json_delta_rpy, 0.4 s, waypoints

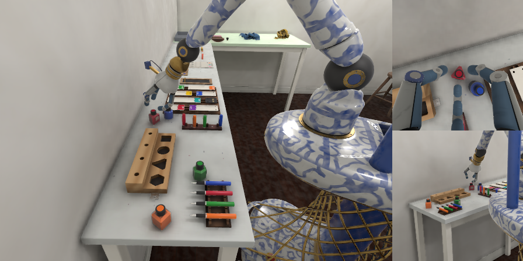R 657 96 97, 56 8 -83, -28 -92 -28, 45, tips 0 -31 146, 26 16 146, -26 15 146. Base. Camera 193 695 471, 35 -75 -56, -90 -43 2

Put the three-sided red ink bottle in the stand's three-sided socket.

{"arm": {"position": {"x": -2.4, "y": -4.4, "z": -49.7}, "rotation": {"roll": 0.0, "pitch": 0.2, "yaw": 0.4}, "thumb": {"thumb_x": 0.0, "thumb_y": -0.1, "thumb_z": 0.0}, "index": {"index_x": 0.7, "index_y": -0.6, "index_z": 0.5}, "middle": {"middle_x": -0.7, "middle_y": 0.4, "middle_z": 0.5}}, "base": {"forward": -0.1, "left": -0.1, "turn_left": 0.0}}
